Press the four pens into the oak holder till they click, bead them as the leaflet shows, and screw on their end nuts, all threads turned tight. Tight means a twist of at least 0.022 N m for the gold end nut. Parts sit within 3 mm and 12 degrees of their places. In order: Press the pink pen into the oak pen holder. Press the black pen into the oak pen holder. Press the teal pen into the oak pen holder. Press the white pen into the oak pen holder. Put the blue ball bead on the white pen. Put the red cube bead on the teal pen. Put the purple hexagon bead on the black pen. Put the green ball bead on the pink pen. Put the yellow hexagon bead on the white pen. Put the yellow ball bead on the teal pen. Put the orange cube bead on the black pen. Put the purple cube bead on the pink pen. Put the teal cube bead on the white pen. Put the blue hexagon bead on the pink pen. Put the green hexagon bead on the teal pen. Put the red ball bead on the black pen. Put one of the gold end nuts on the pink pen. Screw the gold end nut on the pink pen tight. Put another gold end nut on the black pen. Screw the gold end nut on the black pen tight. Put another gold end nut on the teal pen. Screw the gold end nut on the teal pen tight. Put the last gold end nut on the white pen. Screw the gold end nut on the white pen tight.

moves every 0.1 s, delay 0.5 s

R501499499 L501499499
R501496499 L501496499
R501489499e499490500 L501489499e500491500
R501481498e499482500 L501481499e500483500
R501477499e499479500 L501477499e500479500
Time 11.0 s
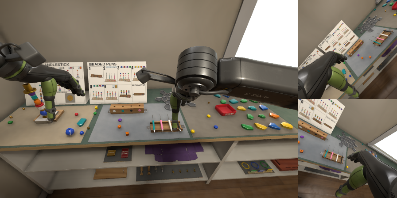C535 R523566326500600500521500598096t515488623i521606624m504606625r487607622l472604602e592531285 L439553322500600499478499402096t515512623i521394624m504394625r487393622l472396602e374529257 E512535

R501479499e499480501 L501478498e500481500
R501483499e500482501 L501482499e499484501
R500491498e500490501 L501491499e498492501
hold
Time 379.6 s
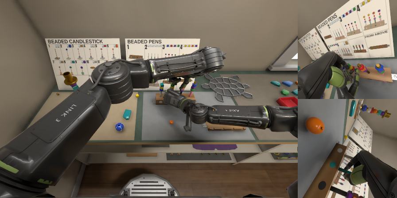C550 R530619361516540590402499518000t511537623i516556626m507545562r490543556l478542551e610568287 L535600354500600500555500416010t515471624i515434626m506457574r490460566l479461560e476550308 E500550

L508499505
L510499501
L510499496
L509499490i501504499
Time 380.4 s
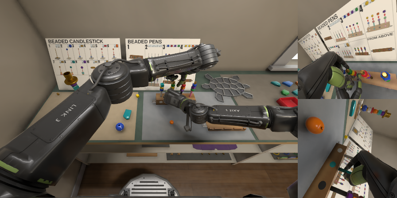C550 R530619361516540590402499518000t511537623i516555626m507545562r490543556l478542551e611568287 L534600360500600500555500417011t515471624i515433626m506456574r490460566l479461560e477550308 E500550

L487499506i499498501
L494499512
L500499512
L504498509
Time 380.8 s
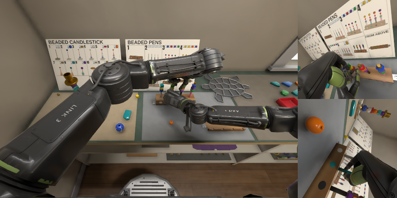C550 R530620361516540590402499518000t511537623i516555626m507545562r490543556l478542551e610569287 L535601354500600500555500416008t515471624i516438624m506456574r490460566l479461560e476551308 E500550

L508498506i500499500
L511499501
L511499495
L509499490i500504499
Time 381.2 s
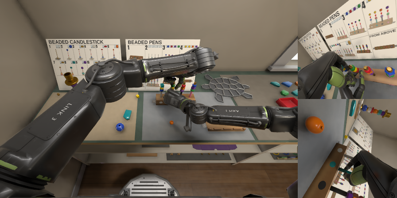C550 R531620362516540590402499518000t511537623i516555626m507545562r490543556l478542551e611569287 L531601358500600500555500417009t515471624i515437625m506457574r490460566l479461560e472551310 E500550

L503500485
L498500482i500506499
Rt504526489 L488500488i500505499
L481500495i499505499e484498508
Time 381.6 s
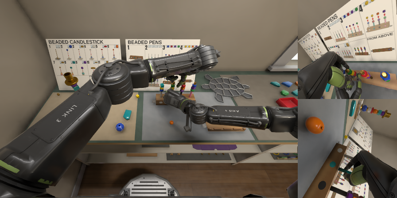C550 R530620361516540590402499518000t511537623i516555626m507545562r490543556l478542551e610569287 L534601360500600500555500417011t515470624i515432626m506456574r490460566l479461560e477551308 E500550

L486499505i500501500
L494499512i500499500
L501498512i499498500
L504499509i499497501
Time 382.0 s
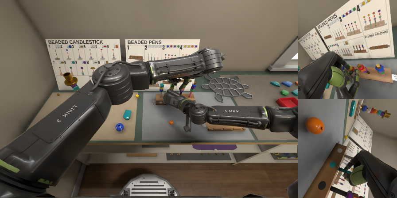C550 R530620361516540590402499518000t511537623i516556626m507545562r490543556l478542551e610569287 L535601354500600500555500416009t515471624i515436625m506456574r490460566l479461560e476551307 E500550

L508499507i499496501
L511499503
L509499501
L504499502
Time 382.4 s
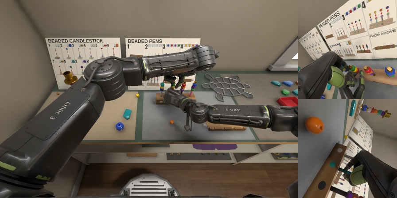C550 R531618362516540590402499518000t511536623i516555626m507545562r490543556l478542551e611568287 L531600358500600500555500417008t515471624i516439625m506457574r490460566l479461560e472549310 E500550

L493500502i500503499
L485500501i500501500
L487500501
hold
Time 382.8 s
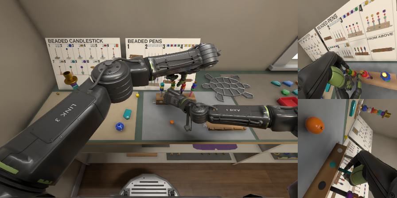C550 R530618361516540590402499518000t511537623i516555626m507545562r490543556l478542551e611568287 L534600360500600500555500417011t515470624i515433626m506456574r490460566l479461560e477549308 E500550

hold
hold
hold
hold
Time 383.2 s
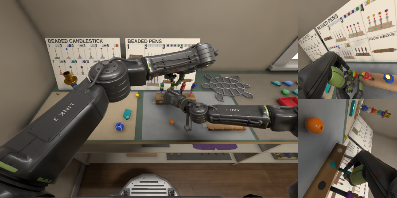C550 R530618362516540590402499518000t511537623i516555626m507545562r490543556l478542551e611568287 L531600361500600500555500416009t515470624i515436626m506456574r490460566l479461560e475550308 E500550

Lt500495500i501506500
hold
Li501507500
Lt500496500i500507500
Lt500496500i500502499
Lt501497499i501505498
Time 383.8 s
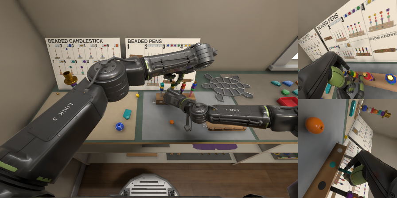C550 R530618362516540590402499518000t511537623i516555626m507545562r490543556l478542551e611568287 L531600361500600500555500416010t515471624i515435626m506457574r490460566l479461560e474550309 E500550

Lt501493497i502509496m500500498r500500498l500500498
Lt501489496i502513496m500500497r500500497l501500497
Li502512496m500500497
Lm500500497r500500497l501499497
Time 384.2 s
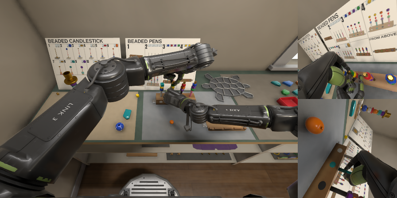C550 R530618362516540590402499518000t511537623i516555626m507545562r490543556l478542551e611568287 L531600362500600500555500416002t515466624i516441626m506457574r490460566l479461560e474550309 E500550

Lm500500497r500500497
Lm500500497l500500498
Lm500500497r500500497l500500498
Lt501493498i501508497m500500497l500500498
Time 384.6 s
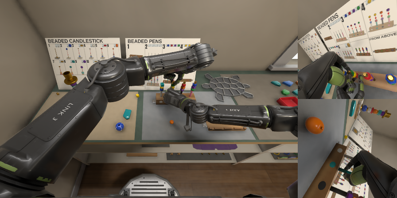C550 R530618361516540590402499518000t511537623i516555626m507545562r490543556l478542551e611568287 L531600362500600500555500416001t515465624i516443626m506456572r490460564l479461557e474550309 E500550

Lt500496499i500505499m500500497r500499498l500499498
L499498498
Lr500498500l500499500
Li501506498m500500501
hold
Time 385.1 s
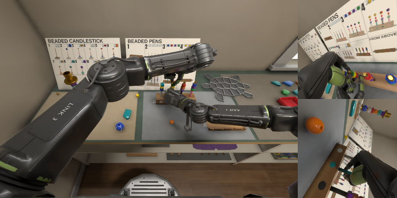C550 R530618361516540590402499518000t511537623i516555626m507545562r490543556l478542551e611568287 L531600362500600500555500416001t515465624i516443626m506456568r490460560l479460554e474550309 E500550

Li501507498
Lt501489497i502511497
Lt500500499i500500499m500500501r500500502l500500501
Lt500505500i500495500m500500502l500500502
Lm500500503r500501503l500501503
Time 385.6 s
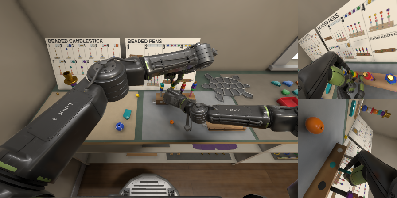C550 R530618361516540590402499518000t511537623i516555626m507545562r490543556l478542551e611568287 L531600361500600500555500416001t515466624i516442626m506456566r490458559l478459553e474550309 E500550

Li499497500m500500503
Lt501502500r500500502
Lm500500502r500500502l501500501
Lt501497500i500503500l501500501
Lt501491499i501509499m500500502
Lt501485497i502515497r500500501l500500501
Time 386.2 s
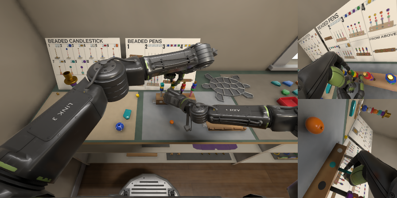C550 R530618361516540590402499518000t511537623i516555626m507545562r490543556l478542551e611568287 L531600361500600500555500416007t515469624i516438626m506456569r490459562l478460556e474550309 E500550

Lt498486497i503515496
Lr500500501
Lt498488496i503514495l500500501
Lt498487496
Li502515495m500500501
Lt498486496i502515495
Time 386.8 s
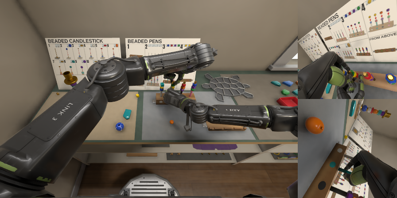C550 R530618362516540590402499518000t511537623i516555626m507545562r490543556l478542551e611568287 L531600361500600500555500416001t516465624i516442626m507456572r490459564l479460557e474550309 E500550

Lt499485496i503515495r500500501
hold
Lt499485497
Lt501490498i499510497
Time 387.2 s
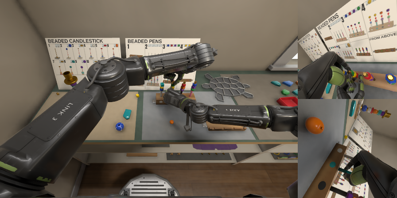C550 R530618361516540590402499518000t511537623i516555626m507545562r490543556l478542551e611568287 L531600361500600500555500416000t514464624i517442626m506456572r490459565l479460558e474550309 E500550

Lt499495499i501503499
Lt493501500i504495502
L496500501t490504500i506491502
Lt492505500i503491502
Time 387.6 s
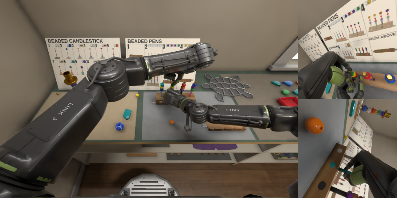C550 R530618361516540590402499518000t511537623i516555626m507545562r490543556l478542551e610568287 L531600361500600500555500416000t513462624i522445626m506456573r490459566l478460559e474550309 E500550

Lt501506500i498491501
Lt508507499i492493500
Lt511506500i490495500
Lt499499500i501501500
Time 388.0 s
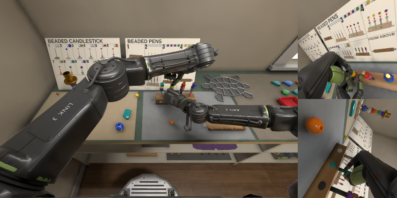C550 R530618362516540590402499518000t511537623i516555626m507545562r490543556l478542551e610568287 L532600361501600500555500416000t511460625i523451624m506456573r490459566l478460559e474550309 E500550

Lt502500501i498499500m500500501
Lt503500500i497499499r500501500l500501501
Lt506500499i494500499
Lt503492499i497506499
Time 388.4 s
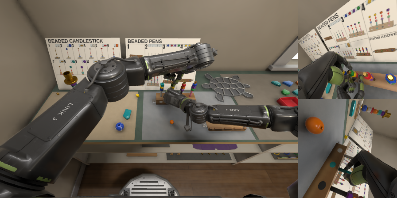C550 R530618362516540590402499518000t511537623i516555626m507545562r490543556l478542551e611568287 L531600361500600500555500416003t507467625i523440626m506456573r490459566l478460559e474550309 E500550

Lt501494500i499505500
Li500505500
Lt501498499i501504499
Lt501491496i502510496m500500498r500500498l501500498
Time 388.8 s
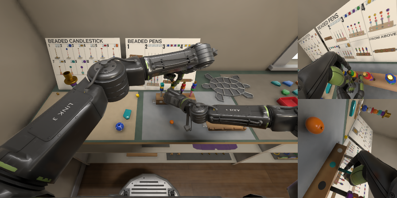C550 R530618362516540590402499518000t511537623i516555626m507545562r490543556l478542551e611568287 L531600361500600500555500416006t512468625i519438626m506456574r490459566l478460559e474550309 E500550

Lt502486494i503515494m500500497r500500497
L499499499500513500500t502485494i503516494l501499497
L499499499500534500500m500500497r500500497
L498499500500547500500m500500497r500500497l501500497
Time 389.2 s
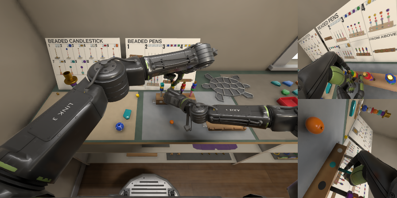C550 R530618362516540590402499518000t511537623i516555626m507545562r490543556l478542551e611568287 L531600361500600500555500416001t515465625i516441626m507456574r490460566l478461560e474550309 E500550

L498499499500550500500t500488496i501514495m500500497l500500498e453500510
L498499499500550500500t499486495i501514494m500500497r500500497l500500498
L498499499500550500500m500500497l500500498
L498499500500537500500m500500497r499500497l500499498
Ri507467482 L497498501500516500500m500500497r499499498l500499498
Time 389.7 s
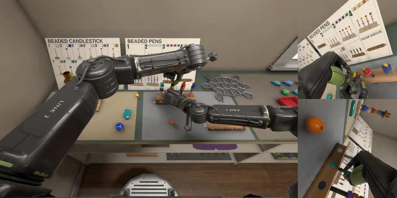C550 R530618361516540590402499518000t511537623i516555626m507545562r490543556l478542551e610568287 L531600361500600500524500403000t516463624i517442625m507456570r491460562l479460556e466550311 E500550

hold
Li502511496m500499497r500499499l500499498
Lt499490496i502510496
L497499501t499495498i501505498m500500499l500500499
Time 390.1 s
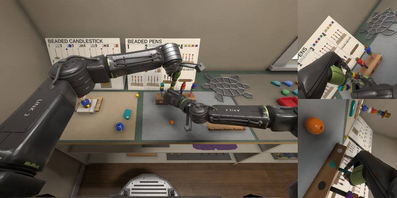C550 R530619361516540590402499518000t511537623i516555626m507545562r490543556l478542551e611568287 L532600361500600500452500412000t517461623i516444624m507456567r491460559l479460554e448552314 E500550

L499499500t500501500i499500500m500501501l500501501
L499499499t500503500i499497500r500500501
Lt500504500i499496500m500500502
L499496500t500504500i500496500m500500501
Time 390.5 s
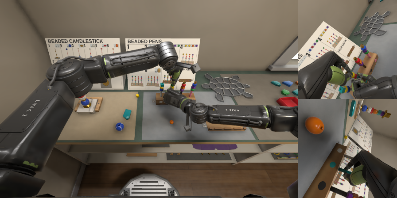C550 R530619361516540590402499518000t511537623i516555626m507545562r490543556l478542551e610568287 L532600361500600500445500416000t517460623i517446624m507455564r490459557l478459552e445553314 E500550

L499491500
L499487499i500499500e502490501
L499486499t499503500i499498500m500501503r500500502l501500502
L499490499t499504501i499497501m500501505
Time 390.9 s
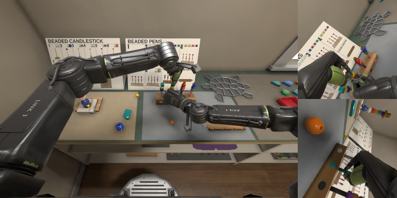C550 R530619361516540590402499518000t511537623i516555626m507545562r490543556l478542551e611568287 L532600360500600500446500416000t517463623i516443624m507456564r490459557l478460552e446553314 E500550

Li499496501r500501506l501501505
Lt499503501
Lm499500502r500500504l500500503
Rt503525489i506469483 Lm499500502r500500502l500500502
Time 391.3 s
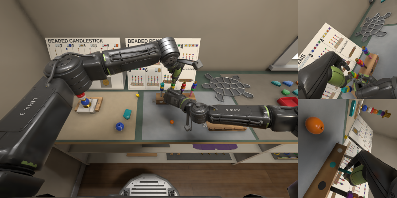C550 R530618361516540590402499518000t511537623i516555626m507545562r490543556l478542551e611568287 L532596361500600500446500416003t517466623i516440624m507456565r490459558l478460552e446550314 E500550

R500505498t502513496i503484494 Lm500500502r500500502l500500502
Rt500499500i500501500 Lm500500502
R500506498t500498500i499502500 Lm500500502
Rt500496500i499504500 Lm500500502
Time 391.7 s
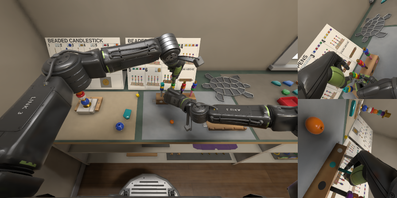C550 R530618361516540590402499518000t511537623i516555626m507545562r490543556l478542551e611568287 L532594361500600500446500416009t516470624i515436625m507457570r490460564l479461557e446548314 E500550

Rt502490500i499509499m500499503r500499502l500499502
R499498499t503492501i499510499m500499504r500499504l500499503 L499498498m500499502
R499497498t503496501i499507499m499499508r500497505l501497504
Rt503500501i500502500m499500505r500499506l501499505
Ri500499500
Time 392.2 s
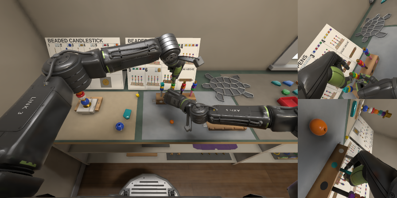C550 R531619361516541590402499518002t510535623i516558626m507545562r490543556l478542551e611568287 L532594361500600500446500416009t516471624i515436625m506457573r490460566l479461559e446548314 E500550

Rm500500502r500500504l500500503
Rm500500505r500500503l500500503 Lt500501500i500499500
R498495495i500498500m500500502l500500502 L494495499t500502500i500498500
R497491487m500500502 L486489500500499500500
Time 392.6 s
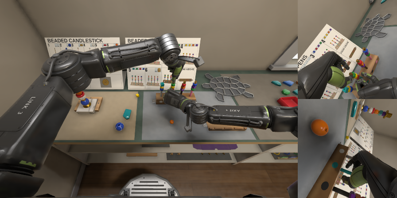C550 R531619361516541590402500518013t513527624i515567625m506544568r490541560l478539554e611568287 L532594360500600500446500416010t516471624i515436625m506456574r490460566l479461559e446548314 E500550

R492487480500498500500m500500501 L472485501500498501500e478489499
R485484475500496500500m500500502 L458484501501497502500
R478485478501492500500 L449484503501496502500
R473490484500489499500 L447485503500496501500
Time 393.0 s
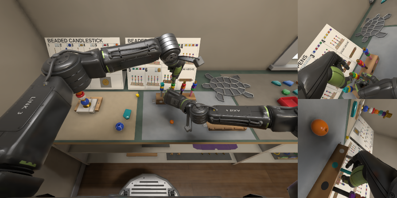C550 R531619361516541590402500518012t515528625i515567625m506543572r490540565l478539559e611568286 L532594360500600500446500416010t515471624i515435625m506456575r490460566l479461559e446548314 E500550

R477494496500490499500 L448484503500496501500
R485500507500493500500 L448485503500496502500e463490488
R493503511 L448484503500496502500
R498503508 L449484502500496502500
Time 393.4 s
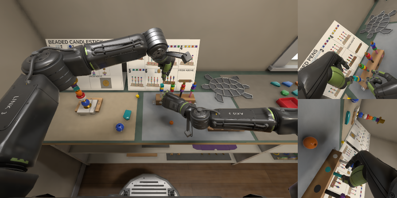C550 R526616352512541590401499514011t515528625i515566626m506543574r490541566l478540559e612567285 L518590361498600501449500414013t515473624i515434625m506456575r490460566l479461559e436546314 E500550

R499502504 L449484502500496502500
L448484503501496502500
L448484503501496502500
L449485503500496502500e475493482
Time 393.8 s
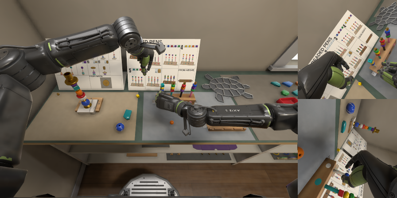C550 R517614352501541591400500501011t515528625i515565626m506543574r490541566l478540559e610566288 L495583363496600501455499411013t515473624i515434625m506456575r490460566l479461559e418543309 E500550

L449485503500496502500
L449484503500496502500
L449485502500495502500
L449484503501495502500
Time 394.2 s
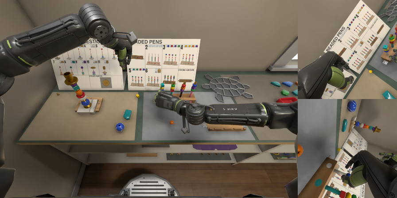C550 R517615354501541591400500501011t515528625i515565626m506543574r490541566l478540559e609567289 L472576365493600502461499408013t515473624i515434625m506456575r490460566l479461559e403541302 E500550

L449484503501496502500
L450484503500496502500e487494484
L450485503500496502500
L449487503501496502500
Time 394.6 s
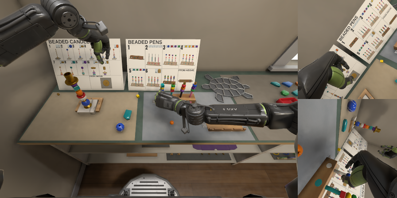C550 R517615354501541591400500501011t515528625i515565626m506543574r490541566l478540559e609567289 L449570367491600501467498406013t515473624i515434625m506456575r490460566l479461559e392539293 E500550

L449495503501496502500
L450506503501495503500
L454519503501495503500
L460531503501495502500
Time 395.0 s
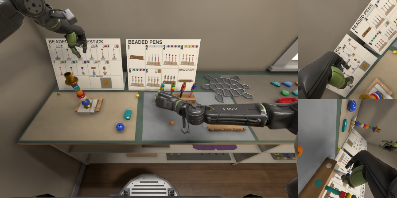C550 R517615354501541591400500501011t515528625i515565626m506543574r490541566l478540559e609567289 L426563369488599501473498404013t515473624i515434625m506456575r490460566l479461559e385538286 E500550

L466538502501495502500
L470542502501496502500e493512490
L472543502501496502500
L472543501501496502500
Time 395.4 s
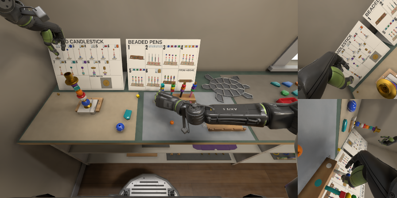C550 R517615354501541591400500501011t515528625i515565626m506543574r490541566l478540559e609567289 L403564371484599502480499402013t515473624i515434625m506456575r490460566l479461559e381539280 E500550

R501499499 L472543501501496502500
L472543502501495502500
L472543502501496502500
L472543502501496502500
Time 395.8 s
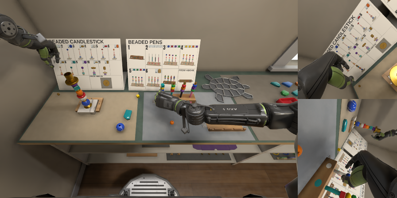C550 R517615354501541591400500501011t515528625i515565626m506543574r490541566l478540559e609567289 L388582372482598501487499401013t515473624i515434625m506456575r490460566l479461559e377545275 E500550

L473543502501496502500
L475543502501496502500e507514509
L480537501500497502500e508512510
L487528500e507511508
